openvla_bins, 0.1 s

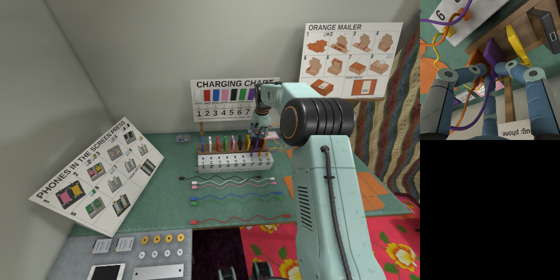R 260 -25 796, 13 70 70, -45 -59 67, 12, tips 0 -14 145, 15 8 144, -10 6 144. Base. Camera 695, 0 -71 -71

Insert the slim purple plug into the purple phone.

127 128 128 128 128 128 63 128 128 128 129 129 128 128 128 128 128 128 128
